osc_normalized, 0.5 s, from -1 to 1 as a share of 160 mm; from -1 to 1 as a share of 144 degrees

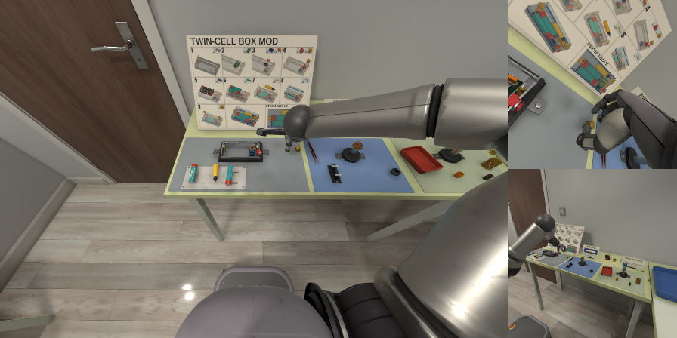R 514 -111 48, 3 -1 -100, 95 -30 3, 12, tips 14 22 91, 14 58 92, 5 36 62, -8 34 55. Base. Camera 123 0 456, 58 1 -82, 1 -100 0

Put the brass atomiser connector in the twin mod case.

[0.019, -0.182, -0.071, -0.004, -0.002, -0.245, 0.70, 0.000, 0.000, 0.000, 0.000, 0.000, 0.000, 0.000, 0.000, 0.000, 0.000, 0.000, 0.000, 0.000, 0.000, 0.000]
